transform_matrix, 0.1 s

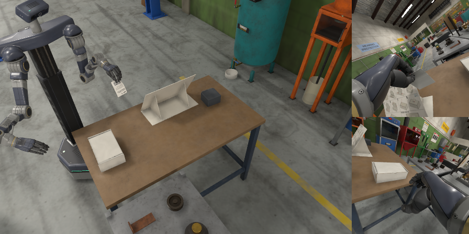R 527 -392 993, 12 46 -88, 86 40 32, 70, tips 15 5 124, 21 89 125, 4 89 125, -12 90 122, -27 90 109. L 507 217 1136, 66 -3 -75, -75 2 -66, 0, tips 15 -41 124, 21 -52 125, 4 -52 125, -12 -49 121, -28 -49 110. Base. Camera 1832 -537 2186, -51 50 -69, 73 69 -4
right matrix: -0.501 0.857 0.117 0.527 0.792 0.400 0.460 -0.392 0.348 0.324 -0.880 0.993; gripper: 0.070; thumb: 0.015 0.005 0.124; index: 0.021 0.089 0.125; middle: 0.004 0.089 0.125; ring: -0.012 0.090 0.122; little: -0.027 0.090 0.109
left matrix: -0.035 -0.754 0.655 0.507 -0.999 0.024 -0.026 0.217 0.004 -0.656 -0.755 1.136; gripper: 0.000; thumb: 0.015 -0.041 0.124; index: 0.021 -0.052 0.125; middle: 0.004 -0.052 0.125; ring: -0.012 -0.049 0.121; little: -0.028 -0.049 0.110
base: 0.000 0.000 0.000

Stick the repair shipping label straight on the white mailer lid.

right matrix: -0.501 0.858 0.117 0.527 0.792 0.400 0.461 -0.393 0.348 0.324 -0.880 0.992; thumb: 0.015 0.004 0.124; index: 0.021 0.090 0.125; middle: 0.004 0.090 0.125; little: -0.028 0.091 0.108
left matrix: -0.037 -0.754 0.655 0.507 -0.999 0.027 -0.025 0.215 0.001 -0.656 -0.755 1.136; thumb: 0.015 -0.050 0.121; index: 0.021 -0.046 0.123; middle: 0.004 -0.048 0.123
base: 0.002 -0.013 0.023
